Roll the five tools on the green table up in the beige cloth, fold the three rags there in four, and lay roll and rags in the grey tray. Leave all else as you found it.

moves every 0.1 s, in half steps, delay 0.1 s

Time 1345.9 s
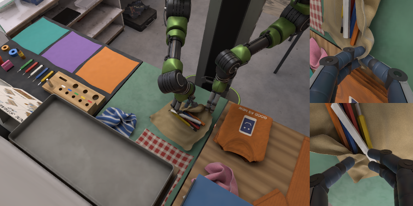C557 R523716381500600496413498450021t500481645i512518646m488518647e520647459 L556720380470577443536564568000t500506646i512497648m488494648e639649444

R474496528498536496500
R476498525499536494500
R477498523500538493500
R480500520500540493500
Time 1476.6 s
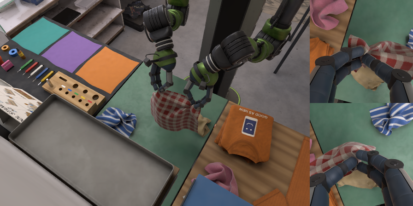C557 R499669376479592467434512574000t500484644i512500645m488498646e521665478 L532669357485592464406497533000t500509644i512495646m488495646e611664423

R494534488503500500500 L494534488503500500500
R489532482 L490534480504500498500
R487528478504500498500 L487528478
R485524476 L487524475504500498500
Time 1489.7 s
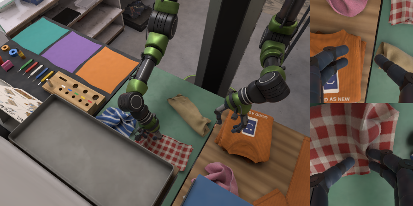C557 R489729351500600500413500549023t500480645i512520646m488519647e504649437 L565697348487596476413501549042t500530645i512471646m488471646e620665430

R492498507t500480500i500519500m500520500
R492498507
R494498505
R494498505
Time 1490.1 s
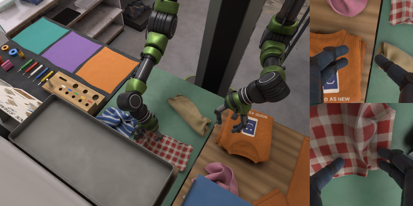C557 R487729352500600500413500549057t500462645i512536647m488536647e504649437 L565697348487596476413501549042t500530645i512471646m488471646e620665430

R494498505i500502500
R494498505
R492498507
R492498507
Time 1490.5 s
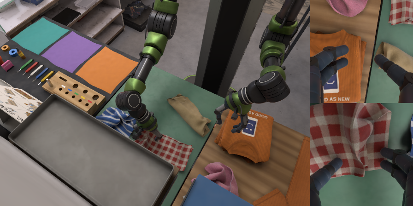C557 R486729353500600500413500549062t500460645i512539647m488539647e503649438 L565697348487596476413501549042t500530645i512471646m488471646e620665430

R492498507
R495498506
R495498506
R495500506
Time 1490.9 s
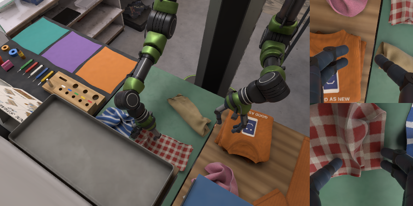C557 R485729353500600500413500549062t500460645i512539647m488539647e503650438 L565697348487596476413501549042t500530645i512471646m488471646e620665430

hold
R498500503
hold
hold
hold
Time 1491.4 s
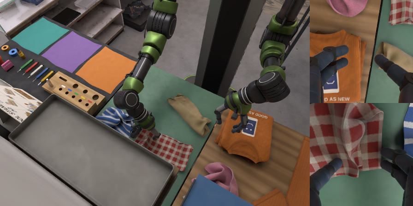C557 R484729354500600500413500549062t500460645i512539647m488539647e503650439 L565697348487596476413501549042t500530645i512471646m488471646e620665430

R502478501t500505500i500495500m500495500
R503460500
R508458496499498502500t500505500i500495500m500495500
R516470489t500505500i500495500m500495500
R529482479502496501500t500501500i500499500m500499500
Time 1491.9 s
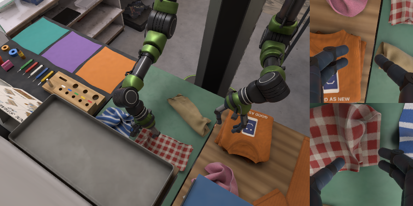C557 R485724353500600500413500549053t500465645i512534647m488534647e504651440 L565697348487596476413501549042t500530645i512471646m488471646e620665430

R539484469502496501500t500505499i500496499m500496499
R545490464502494501500t500503500i500497500m500497500
R547492461t500505499i500496499m500496499
R543498463t500500501i500499500m500499500
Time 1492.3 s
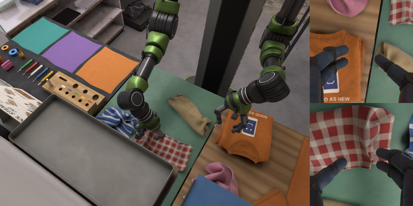C557 R491722348499600501411499546045t500469645i512530646m488531646e506648434 L565697348487596476413501549042t500530645i512471646m488471646e620665430

R542504464
R540512467
R537516471
R526512479
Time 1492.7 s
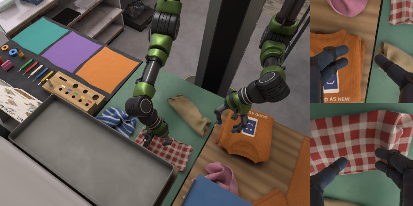C557 R498722342499600501411498546044t500469646i512530646m488530646e507645430 L565697348487596476413501549042t500530645i512471646m488471646e620665430

hold
hold
hold
hold
hold
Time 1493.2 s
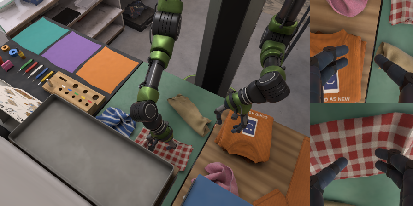C557 R501724339499600501411499546044t500468646i512530646m488530646e508642427 L565697348487596476413501549042t500530645i512471646m488471646e620665430

hold
R499500502
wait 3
R499504502
R499512502
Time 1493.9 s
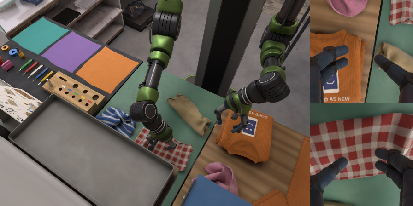C557 R501724339499600501411499546044t500468646i512530646m488530646e508642426 L565697348487596476413501549042t500530645i512471646m488471646e620665430

R502518501
R502520501
R502520501
R500518503
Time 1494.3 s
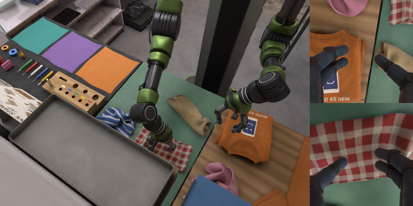C557 R501727339499600501411499546044t500468646i512530646m488530646e507641425 L565697348487596476413501549042t500530645i512471646m488471646e620665430

R500512503
hold
hold
hold
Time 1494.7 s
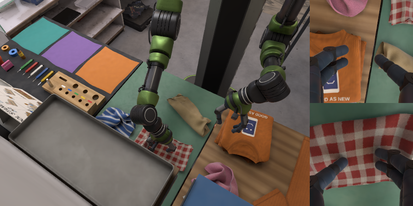C557 R501729338499600500411499546044t500469646i512530646m488530646e507639423 L565697348487596476413501549042t500530645i512471646m488471646e620665430

hold
Rt500505500i500496501m500496501
hold
Rt500505500i500496500m500495500
Rt500505500i500495500m500494500
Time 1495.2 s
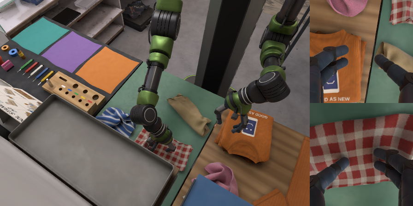C557 R501729338499600500411499546037t500473646i512527647m488527647e506639423 L565697348487596476413501549042t500530645i512471646m488471646e620665430

R501504506t500505500i500495500m500494500
Rt500505500i500495500m500495500
Rt500505500i500495500m500495500
Rt500505500i500495500m500495500
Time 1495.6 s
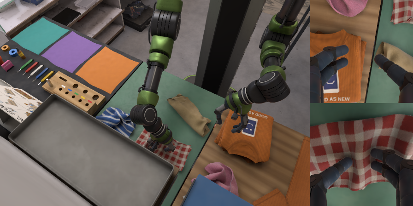C557 R501729338499600500411499546027t500478645i512522647m488521647e506639423 L565697348487596476413501549042t500530645i512471646m488471646e620665430

Rt500505500i500495500m500495500
Rt500504500i500495500m500495500
Rt500504500i500495500m500495500
Rt500504500i500495500m500495500
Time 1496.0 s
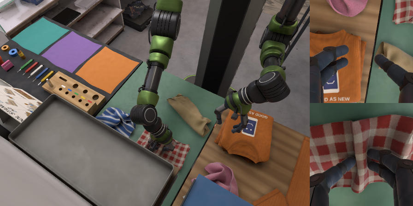C557 R500729338499600500411499546016t500483645i512516647m488516647e507639423 L565697348487596476413501549042t500530645i512471646m488471646e620665430

Rt500504500i500495500m500495500
Rt500504500i500495500m500495500
Rt500504500i500495500m500495500
Rt500504500i500495500m500495500
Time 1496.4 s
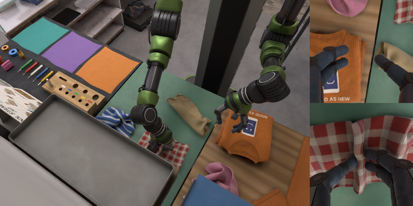C557 R500729338499600500411499546009t500486645i512512647m488511647e507639423 L565697348487596476413501549042t500530645i512471646m488471646e620665430

Rt500499500i500494500m500494500
Ri500498500m500494500
Ri500499499m500494499
Rt500501500m500493499
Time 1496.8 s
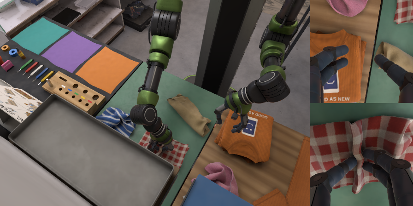C557 R500729338499600500411499546007t500484646i512511647m488507647e506639423 L565697348487596476413501549042t500530645i512471646m488471646e619665430

Rt500501500
Rt500505498i500495498m500496498
Rt500511496i500490497m500492496
Rt500515493i500486495m500489494
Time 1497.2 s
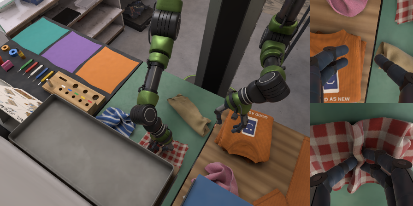C557 R500729338499600500411499546004t500486645i512510646m488503646e506639423 L565697348487596476413501549042t500530645i512471646m488471646e619665430

hold
Rm500490495
Ri500490496
hold
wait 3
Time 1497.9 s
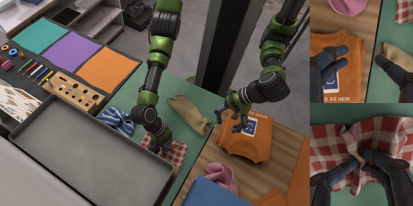C557 R500729338499600500411499546001t500487644i512507646m488503646e507639423 L565697348487596476413501549042t500530645i512471646m488471646e620665430

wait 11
R502492504
R502482504
R503470502
R503466502
R502464501
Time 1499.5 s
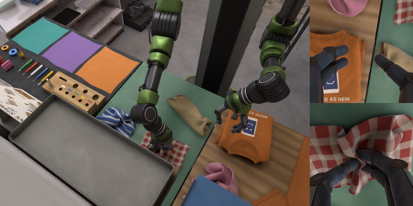C557 R501727338499600501411499546000t500488644i512504645m488503646e507641425 L565697348487596476413501549042t500530645i512471646m488471646e620665430

R500466503
R500466503
R502468501
R502476501
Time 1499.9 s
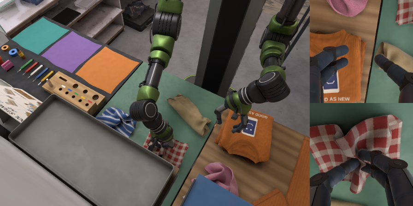C557 R501721339499600501411499546000t500488644i512504645m488503646e508643427 L565697348487596476413501549042t500530645i512471646m488471646e620665430

hold
hold
hold
R502486501
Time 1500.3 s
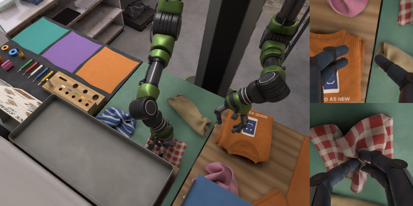C557 R501719338499600501411499546000t500488644i512504645m488503646e508643428 L565697348487596476413501549042t500530645i512471646m488471646e620665430

R503470502497500500500
R504460501496500502500
R507458500496500502500
R510458497496500502500
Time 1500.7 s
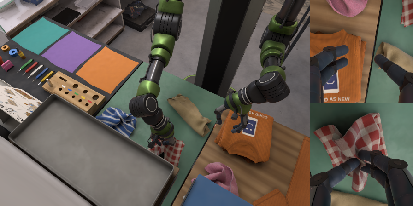C557 R502713338498600499411499546000t500488644i512504645m488503646e509645430 L565697348487596476413501549042t500530645i512471646m488471646e620665430

R510460497
R511460496494500501500
R515460494493500500500
R520462493492500497500
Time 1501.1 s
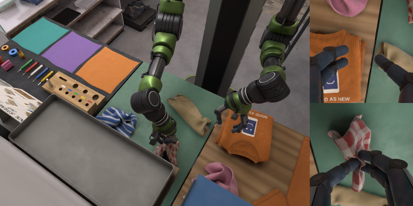C557 R503707337497600496411500546000t500488644i512504645m488503646e510647431 L565697348487596476413501549042t500530645i512471646m488471646e620665430

R523462490491500496500
R527462488491500496500
R528464486491500496500
R522476491
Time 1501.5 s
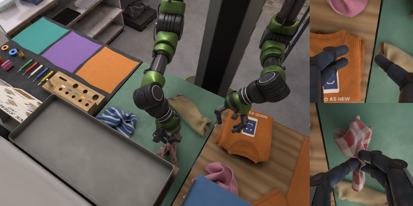C557 R508700335500600491411504546000t500488644i512504645m488503646e512647432 L565697348487596476413501549042t500530645i512471646m488471646e620665430

hold
hold
hold
hold
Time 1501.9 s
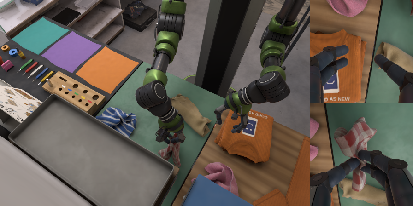C557 R509699334501599490411505545000t500488644i512504645m488503646e512648432 L565697348487596476413501549042t500530645i512471646m488471646e620665430

hold
hold
hold
hold
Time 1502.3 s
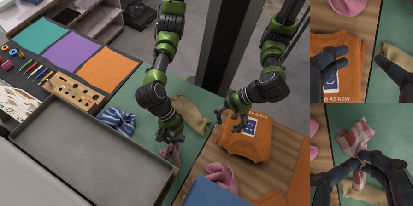C557 R509699334501599490411505545000t500488644i512504645m488503646e512648432 L565697348487596476413501549042t500530645i512471646m488471646e620665430

hold
hold
hold
hold
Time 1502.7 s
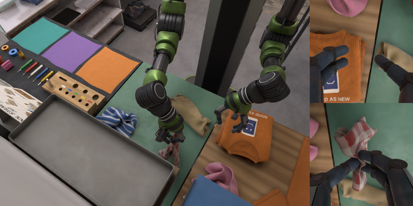C557 R509699334501599490411505545000t500488644i512504645m488503646e512648432 L565697348487596476413501549042t500530645i512471646m488471646e620665430

hold
R500496503
hold
Re500510497 Le498512493
Re498520496 Le497522490
Re499530494 L500496500e495534486
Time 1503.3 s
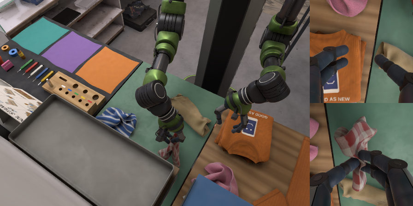C557 R509699334501599490411505545000t500488644i512504645m488503646e512649432 L565697348487596476413501549042t500530645i512471646m488471646e619667430

R500496500e498534493 Le494538485
Re499538492 Le493544482
Re499542492 L500498503e493546482
Re497542490 Le492548481
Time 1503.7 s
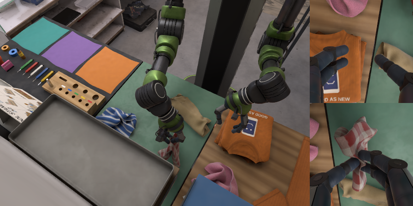C557 R509699334501599490411505546000t500488644i512504645m488503646e512656431 L565697348487596476413501549042t500530645i512471646m488471646e618674428

Re497542490 Le491546478
R500498503e497538490 Le491544478
Re497534490 L499500502e492538481
R500500503e497526490 Le493532482
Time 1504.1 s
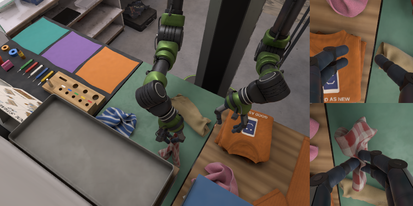C557 R509699334501599490411505545000t500488644i512504645m488503646e512663430 L565697348487596476413501549042t500530645i512471646m488471646e617682425

Re498518493
L500500503
hold
hold
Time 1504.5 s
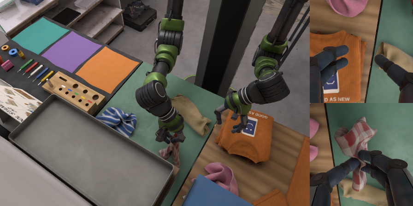C557 R509699334501599490411505545000t500488644i512504645m488503646e511665430 L565697348487596476413501549042t500530645i512471646m488471646e617685423

hold
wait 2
R514496495497500500500
R528492489496500499500
R540488483493500500500
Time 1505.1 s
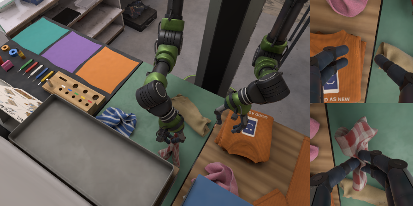C557 R511698333501599489411506545000t500489644i512504645m488503646e512665429 L565697348487596476413501549042t500530645i512471646m488471646e617684423

R540490483493498500500
R539492485491498498500
R536494485491498498500
R535496484
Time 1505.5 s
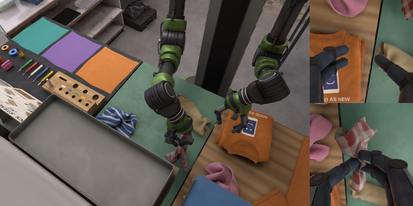C557 R518697330501599484411508544000t500489644i512504645m488503646e515665429 L565697348487596476413501549042t500530645i512471646m488471646e617684423

R535498484493500500500
R532500484494500498500
R532504487494500498500
R526504489494500498500
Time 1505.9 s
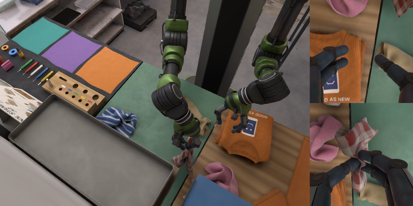C557 R524697326502598481411510544000t500489644i512503645m488503646e517665428 L565697348487596476413501549042t500530645i512471646m488471646e617684423

R518506493494500498500
R506512499495498494500
R496520505495498486500
R486528509495498484500
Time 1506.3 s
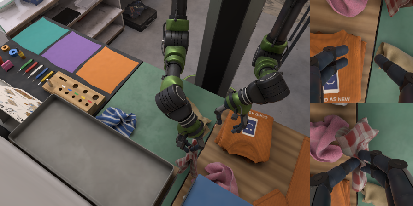C557 R526699325506597478411515543000t500489644i512503645m488503646e517666429 L565697348487596476413501549042t500530645i512471646m488471646e617684423

R480534513496498482500
R478536513496498482500
R475534516493498482500
R472532517492496481500
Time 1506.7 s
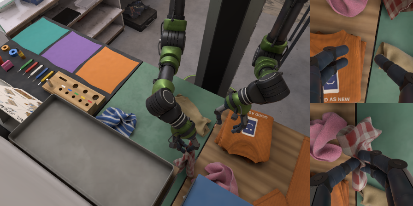C557 R523705327516596476413525541000t500489644i512503644m488503646e514668432 L565697348487596476413501549042t500530645i512471646m488471646e617684423

R471528518490496483500
R471528518492498481500
R470530520493498482500
R468530519493498482500
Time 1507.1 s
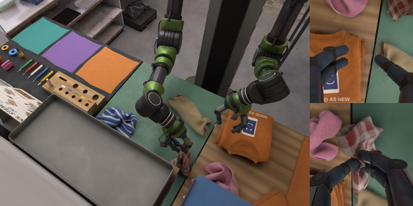C557 R519710329526592472415535539000t500489644i512503644m488503646e511669435 L565697348487596476413501549042t500530645i512471646m488471646e617684423

R468530519492498481500
R470532520492498481500
R470532520492498481500
R471530518492498481500
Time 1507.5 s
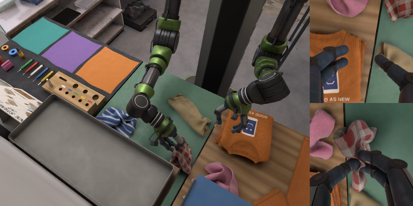C557 R513716333537587468420548535000t500489644i512503644m488503646e507670438 L565697348487596476413501549042t500530645i512471646m488471646e617684423

R470528517492498481500
R472526517490498483500
R474524518492498484500
R475522516492498484500
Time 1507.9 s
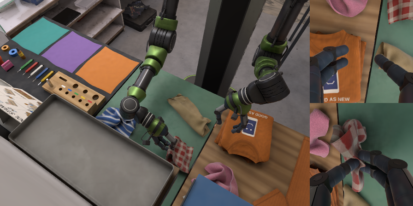C557 R508721335547581464425558532000t500489644i512503644m488503646e503670439 L565697348487596476413501549042t500530645i512471646m488471646e617684423

R476520515492498484500
R475520516492498484500
R475520516494498485500
R471522518495498481500
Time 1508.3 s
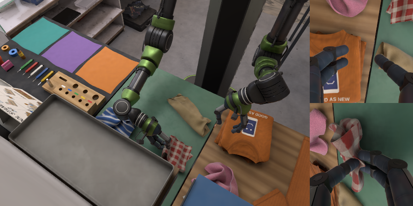C557 R504725338555574461431566528000t500489644i512503644m488503646e499667437 L565697348487596476413501549042t500530645i512471646m488471646e617684423

R470522517495498481500
R479516514
R490506510498500493500
R499500504
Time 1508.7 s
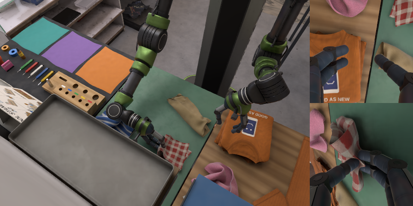C557 R500728340562568460437573525000t500489644i512503644m488503646e493662433 L564697348487596476413501549042t500530645i512471646m488471646e617684423

hold
hold
R503496500i500495498
R504494501t500506497i500500499m500497497
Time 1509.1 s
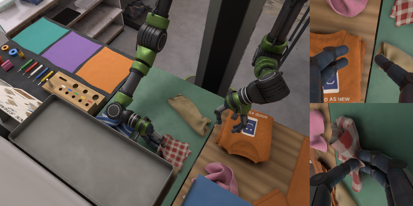C557 R500728340562567459437573526000t500489644i512503644m488503646e493662433 L565697348487596476413501549042t500530645i512471646m488471646e617684423

R506492499t500497500i500510501m500508500
R507492500t500491502i500516502m500516501
R507492500t500489502i500516502m500517501
R507492500t500492502m500512501
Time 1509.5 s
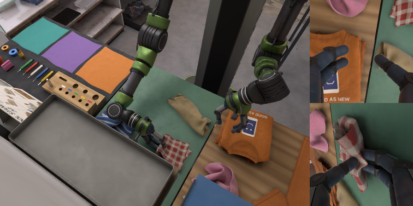C557 R501727339562567460437573526016t500482645i512516646m488515646e494663433 L565697348487596476413501549042t500530645i512471646m488471646e617684423

Ri500504501
Rm500505501
hold
Rm500504501
hold
R499500504m500504501
R494500508
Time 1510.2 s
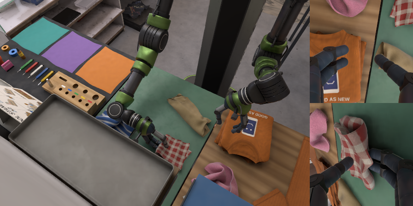C557 R501726339562568460437573526024t500479646i512520647m488519646e494664434 L565697348487596476413501549042t500530645i512471646m488471646e617684423

R487500510m500505502
R480498513
R476496515
R474492518499500504500m500505501
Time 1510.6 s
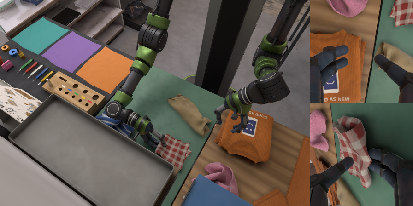C557 R498726341562568460437573526024t500479646i512520647m488520647e493663435 L565697348487596476413501549042t500530645i512471646m488471646e617684423

R474488521500500507500
R475482523502500511500
R475476523500500513500m500500499
R477472523502502517500m500497499
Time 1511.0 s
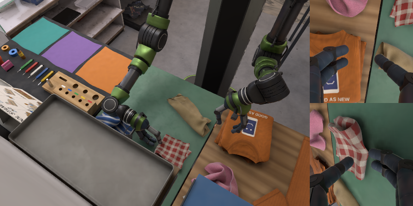C557 R493724344558571460433569526026t500479646i512520647m488523648e494667440 L565697348487596476413501549042t500530645i512471646m488471646e617684423

R480472523503502520500
R484468521506504522500
R486466522506504522500
R489464522506504522500
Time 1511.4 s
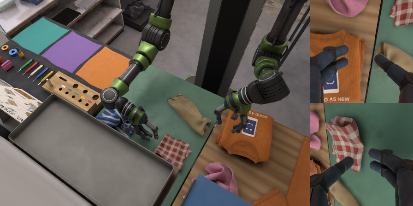C557 R490720347549578461426561529025t500479646i512520647m488521647e497671445 L565697348487596476413501549042t500530645i512471646m488471646e617684423

R490462523506502522500
R493460522506502522500
R496460522506502522500
R498470516
